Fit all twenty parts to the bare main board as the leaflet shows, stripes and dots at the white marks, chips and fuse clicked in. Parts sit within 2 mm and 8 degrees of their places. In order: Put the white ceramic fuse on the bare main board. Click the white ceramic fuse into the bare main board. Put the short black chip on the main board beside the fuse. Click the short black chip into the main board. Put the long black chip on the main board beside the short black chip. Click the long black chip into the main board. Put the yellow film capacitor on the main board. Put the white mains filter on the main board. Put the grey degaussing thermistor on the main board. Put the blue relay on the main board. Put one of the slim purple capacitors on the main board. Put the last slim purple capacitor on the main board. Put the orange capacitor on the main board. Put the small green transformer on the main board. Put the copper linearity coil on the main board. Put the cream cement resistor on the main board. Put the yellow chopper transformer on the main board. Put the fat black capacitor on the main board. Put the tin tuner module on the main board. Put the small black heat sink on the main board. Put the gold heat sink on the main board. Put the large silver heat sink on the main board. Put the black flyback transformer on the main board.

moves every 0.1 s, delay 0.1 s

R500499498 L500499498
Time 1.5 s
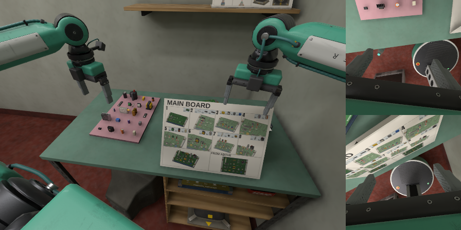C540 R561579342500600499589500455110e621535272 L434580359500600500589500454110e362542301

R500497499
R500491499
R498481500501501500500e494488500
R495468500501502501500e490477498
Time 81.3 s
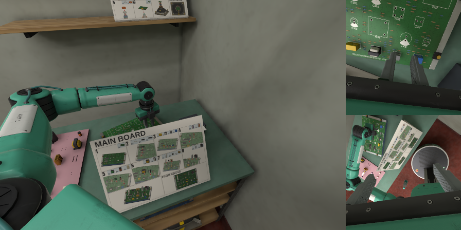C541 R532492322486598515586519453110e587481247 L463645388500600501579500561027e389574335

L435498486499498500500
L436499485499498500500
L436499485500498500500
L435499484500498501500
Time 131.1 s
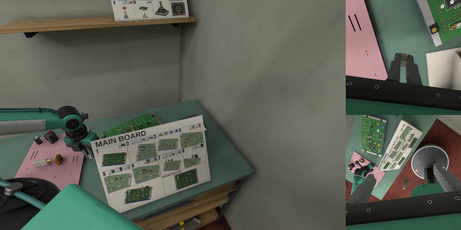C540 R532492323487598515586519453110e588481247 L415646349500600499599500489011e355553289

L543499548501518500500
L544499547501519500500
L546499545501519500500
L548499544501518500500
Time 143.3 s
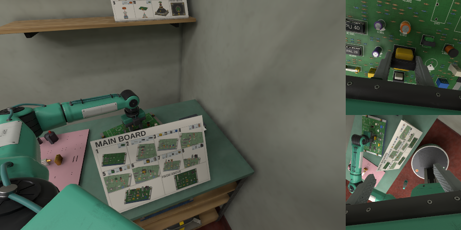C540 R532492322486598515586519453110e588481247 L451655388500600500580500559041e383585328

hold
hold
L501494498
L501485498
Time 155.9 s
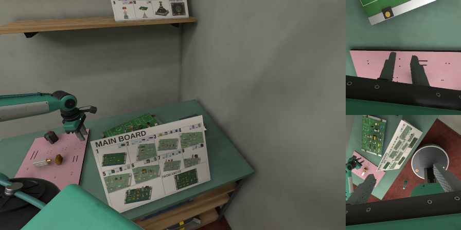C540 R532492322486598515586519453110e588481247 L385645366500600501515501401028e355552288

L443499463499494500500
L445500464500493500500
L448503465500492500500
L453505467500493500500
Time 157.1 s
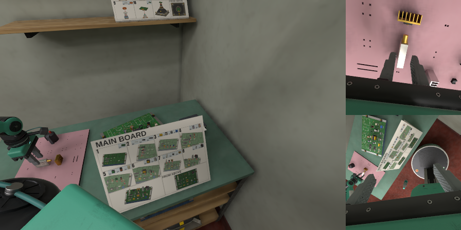C540 R532492323486598515586519453110e589481247 L348654343500600500529500404028e353541271

L500504500
L500510502
L501513501e499511508
L500512500500500500500
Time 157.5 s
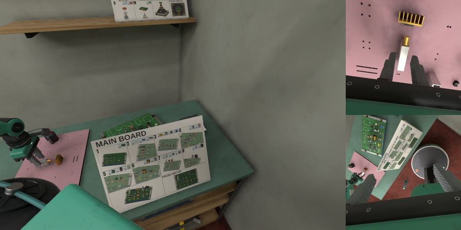C540 R532492323486598515586519453110e588481247 L348658343500600500529500404028e353543273

L500508499
L500504498
hold
hold
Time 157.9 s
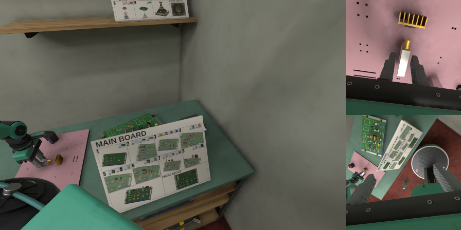C540 R532492323486598515586519453110e589481247 L348661343500600500529500404028e352544274

L501499499500500500478
hold
hold
hold
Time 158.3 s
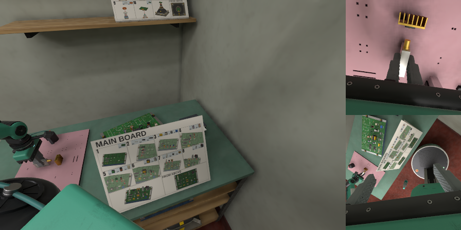C540 R532492323486598515586519453110e589481247 L348661343500600500529500404013e352544274

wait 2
L500493499
L500486499
L501478500
L505473502
L515467508
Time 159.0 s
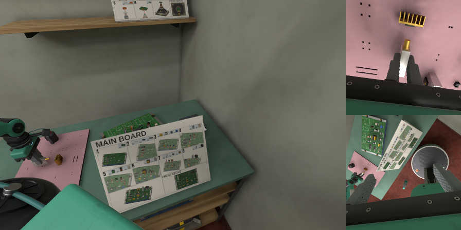C540 R532492323486598515586519453110e589481247 L349655344500600500528500404013e353541271

L525464515500498500500
L530471519500487500500
L530482520500474500500
L530490520500464500500
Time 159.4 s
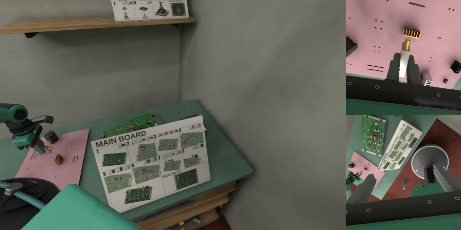C540 R532492323486598515586519453110e588481248 L359642350500600500540500408013e353540272

L532493521500459500500
L539495525501457500500
L545497528501456500500
L550499531501456500500
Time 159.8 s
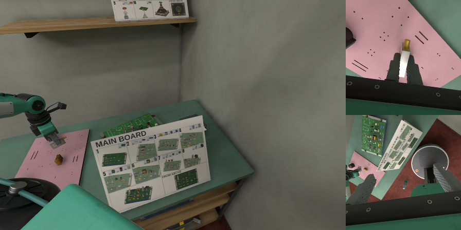C540 R532492323487598515586519453110e589481247 L373640361500600500584500446013e354544282

L551499533500456500500
L548500531500456500500
L543500528501456500500
L536502522501457500500
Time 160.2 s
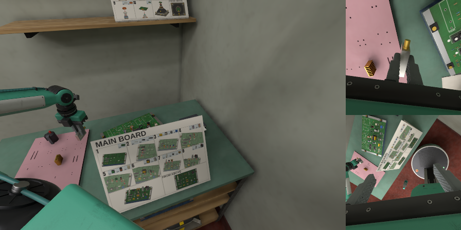C540 R532492322486598515586519453110e588481247 L393640374500600499600500507013e358556296

L530503518501459500500
L528505518501468500500
L529509518501479500500
L527516516500490500500
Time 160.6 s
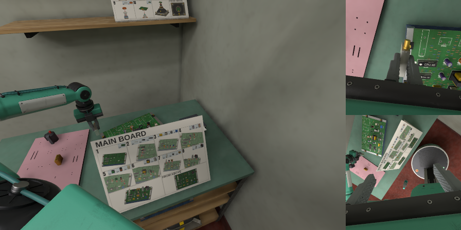C540 R532492322486598515586519453110e588481247 L406642383500600500583500555013e362566306

L522521513
L513520507
L505515502
L501508499
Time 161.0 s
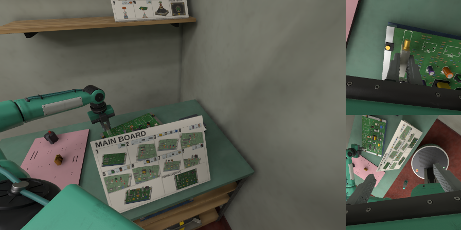C541 R532492322486598515586519453110e588481247 L413651387500600499580500560013e366573311

hold
hold
hold
L500499500
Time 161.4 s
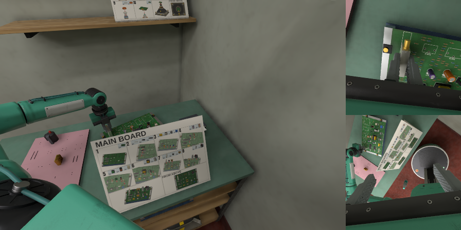C540 R532492322486598515586519453110e588481247 L414653388500600500580500560013e367573312

L500499501
hold
hold
L500500499
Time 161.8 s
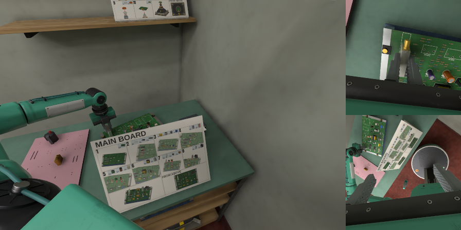C540 R532492322486598515586519453110e588481247 L413653388500600500580500560013e367574312

L500502499
L501503499
L501504498
L500504498
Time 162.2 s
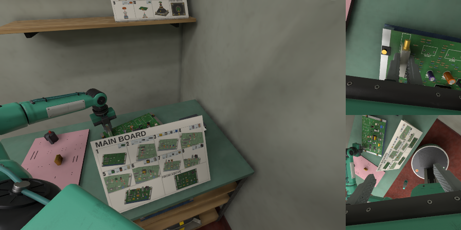C540 R532492322486598515586519453110e588481247 L414654388500600500580500560013e367574312

L500504499
hold
hold
hold
L500500499500500500510
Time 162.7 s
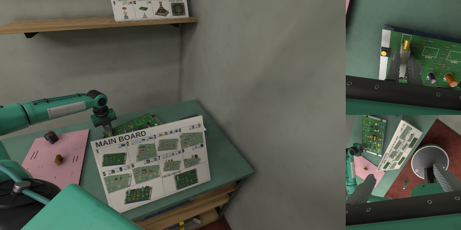C540 R532492322486598515586519453110e588481247 L413656389500600500580500560013e367575313

hold
hold
hold
L501496498
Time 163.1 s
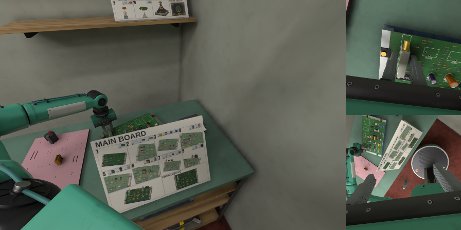C540 R532492322486598515586519453110e588481247 L413656388500600499580500560023e367575313

L501489499
L499481498501500500519
L496478493
L491479485500501500500
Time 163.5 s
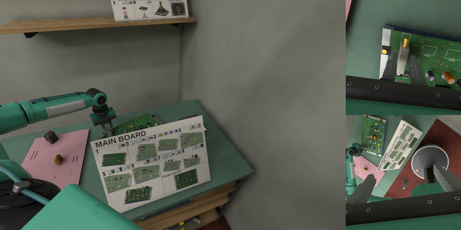C541 R532492322486598515586519453110e588481247 L413651388500600500580500560033e366572311

L482486472500503500500
L474493459500506500500
L469498450500507500500e480462462
L466499446500506500500
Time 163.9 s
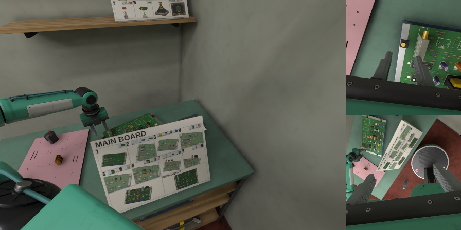C540 R532492322486598515586519453110e588481247 L405647375500600501584500555042e359558298

L465498445499506499500
L465498445499507500500
L465499445499507500500
L465499445499506500500e498465460
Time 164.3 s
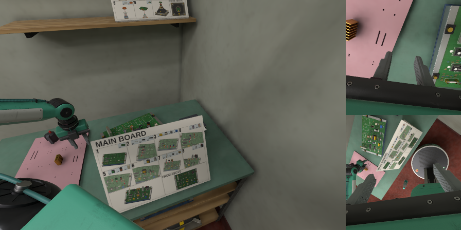C540 R532492322486598515586519453110e588481247 L390647353500600501589500547042e355540281

L465498445500506500500e500469459
L465498445500507500500e503471461
L465499445500507500500e505474462
L466501446499508500500e505479464
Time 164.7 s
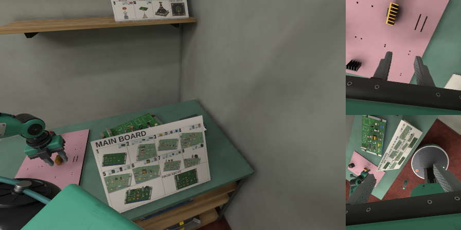C540 R532492323486598515586519453110e588481248 L376647330500600500593500538042e356528264

L469503451499508500500e505485469
L472507456500506500500e504490475
L477512464500503500500e502496483
L482515471
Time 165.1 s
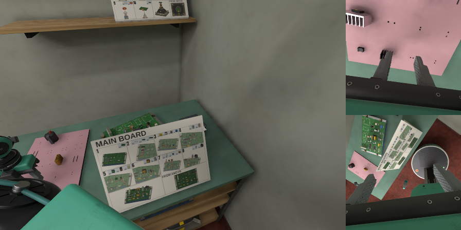C540 R532492323486598515586519453110e588481248 L363650311500600501596500529042e357523252

L490516483
L496513492
L500508498
L500502499
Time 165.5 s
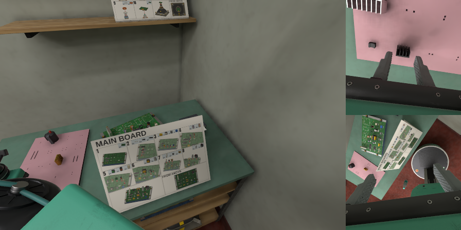C540 R532492323486598515586519453110e588481248 L359656305500600500596500529042e357524253

hold
hold
L500504499
L500510500
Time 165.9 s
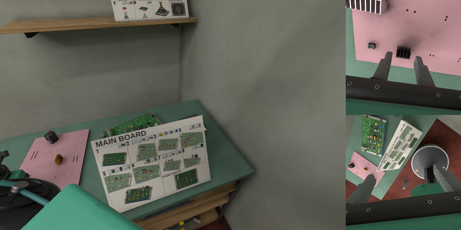C540 R532492323486598515586519453110e588481248 L359656305500600500596500529042e357525254

L500513500
L500511500
L500507499
L501504498
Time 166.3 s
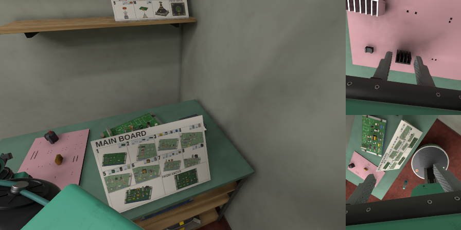C540 R532492323486598515586519453110e588481248 L359661305500600500596500529042e356528257

hold
hold
hold
L500499500500500500475
hold
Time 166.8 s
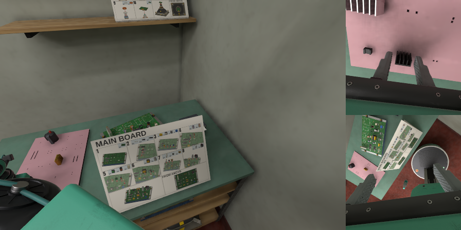C540 R532492323486598515586519453110e588481248 L359662305500600500596500529042e355528258

hold
hold
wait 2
L501493498
L501486499
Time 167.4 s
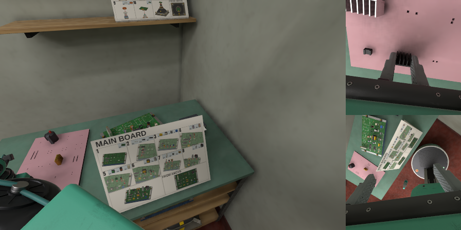C540 R532492323486598515586519453110e588481248 L359662305500600500596500529027e356528257

L501478499
L502473502e505489483
L507464510e506487483
L514458521500499500500e506487489
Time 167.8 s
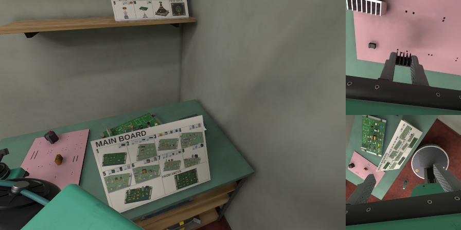C540 R532492323486598515586519453110e588481248 L360650307500600500596500529027e358522251

L523462533500497500500
L531472544500495500500
L535484551500494500500
L537492553500493500500
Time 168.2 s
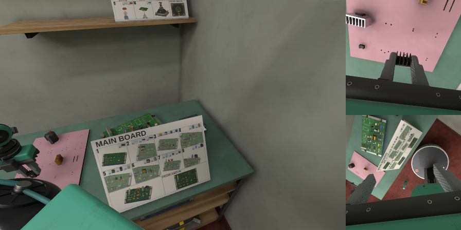C540 R532492323486598515586519453110e588481248 L371638325499600499594501534027e358521258

L537497553501493500500
L537499553501493500500
L537499553501494499500
L537499553501495500500
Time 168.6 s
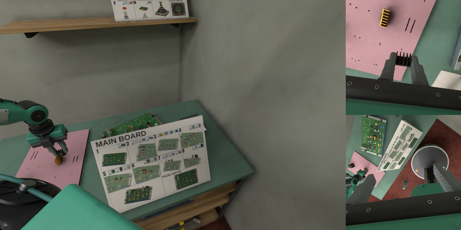C540 R532492323486598515586519453110e588481247 L387638347500600499590500543027e356532276

L537499553501495500500
L537499553501494500500
L537499553501494500500
L537500553501494500500
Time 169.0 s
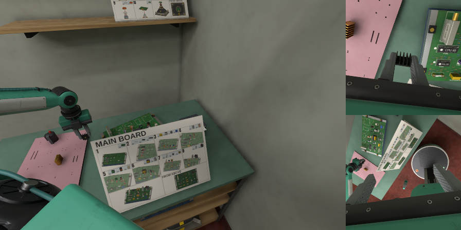C540 R532492322486598515586519453110e588481247 L402637370500600500586500551027e358552295

L536503551501492500500
L534506548501491501500
L531512543501494501500
L527517537e530537535
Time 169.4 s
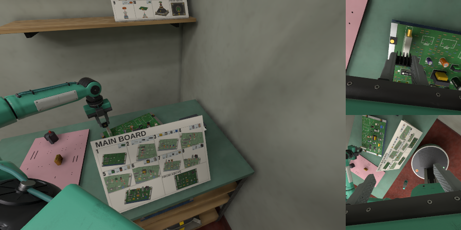C540 R532492322486598515586519453110e588481247 L416641391500600499580500560027e367575312

L519524527e525527526
L512527518
L506525507
L502517502
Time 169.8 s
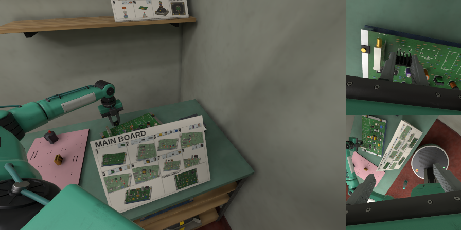C541 R532492322486598515586519453110e588481247 L421651399500600500580500560027e375584320

L500508499
L500502498
hold
L500499499
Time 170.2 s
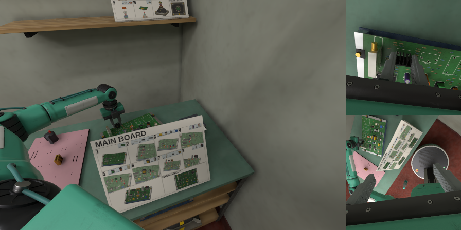C540 R532492322486598515586519453110e588481247 L422654399500600500580500560027e375585320

hold
hold
L501500499
L501501499
L500503499
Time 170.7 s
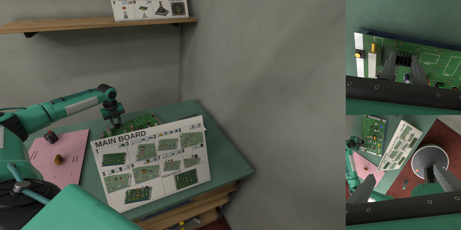C540 R532492322486598515586519453110e588481247 L422654400500600500580500560027e376585320

L500503499
L500504498
L501504498
L500505498
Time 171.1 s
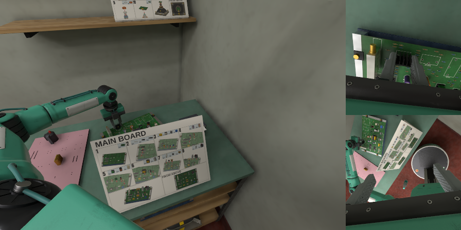C540 R532492322486598515586519453110e588481247 L421656400500600501580500560027e376585320

L500506498
hold
hold
L501501498
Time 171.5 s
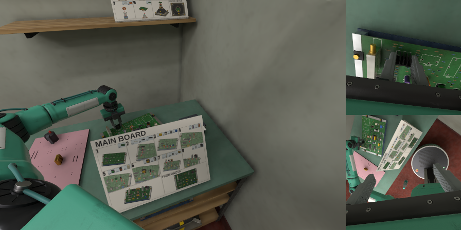C540 R532492323486598515586519453110e588481248 L421656400500600500580500560027e376586321

L501497498
L501496498
L501496498500501500500
hold
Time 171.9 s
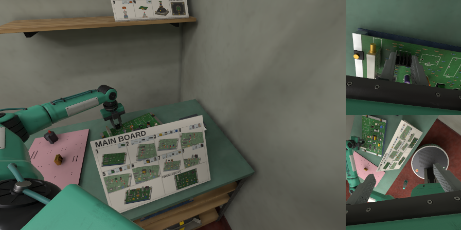C541 R532492322486598515586519453110e588481247 L422655399500600500581500559027e376585320

L501498498
L501501499
L500504499
L500505499
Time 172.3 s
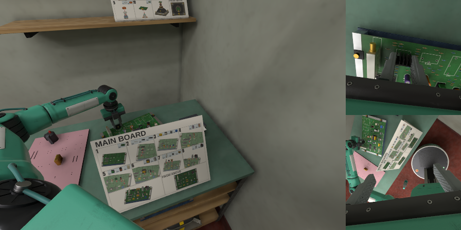C540 R532492322486598515586519453110e588481247 L422656400500600500581500559027e376586320

L500504498
L501502498
hold
hold
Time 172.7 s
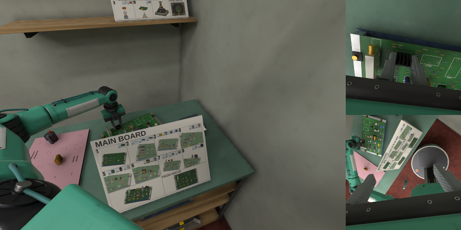C540 R532492322486598515586519453110e588481247 L422657400500600500581500559027e376586321

hold
L500502498500500500510
hold
hold
hold
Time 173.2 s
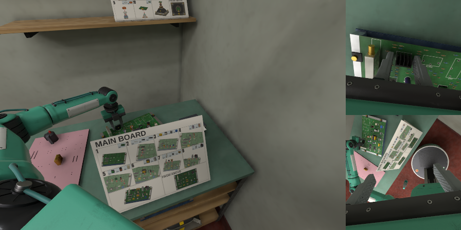C541 R532492322486598515586519453110e588481247 L422658399500600500581500559037e376586320

L501493499
L501484499
L498474497
L493466493
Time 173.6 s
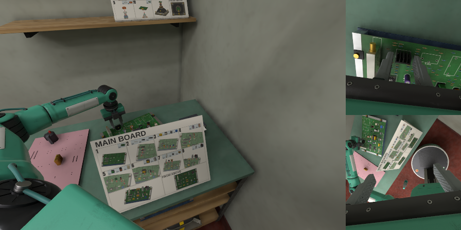C541 R532492322486598515586519453110e588481247 L422652399500600500581500559037e375584320

L487467487500506500515
L481475481500517500500
L474486475499528500500
L466493469499537500500
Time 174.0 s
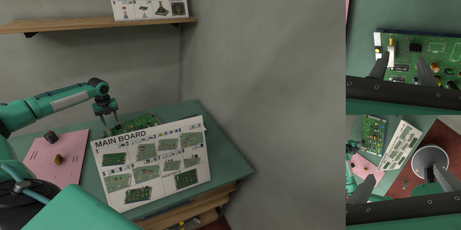C540 R532492322486598515586519453110e588481247 L414642392500600500592500540052e368575313

L460497463499542500500
L457498459500544499500
L456498457500544499500
L455498458500544500500e488454465
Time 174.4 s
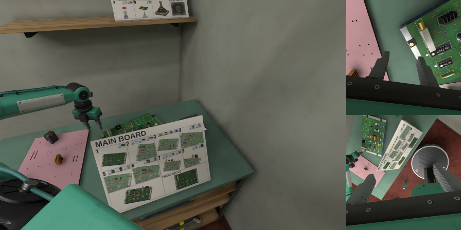C540 R532492322486598515586519453110e588481247 L397642376500600501598500479052e359555298

L457499460499544500500e492462468
L460500463499544500500e495469472
L465501467500544500500e497476476
L471502473500544500500
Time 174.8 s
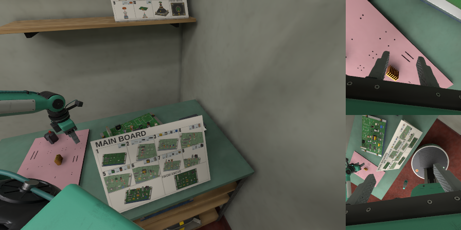C540 R532492322486598515586519453110e588481247 L380642361500600500566500425052e356540285

L475504475500538500500
L475507476500527500500
L476513477500516500500
L478519479
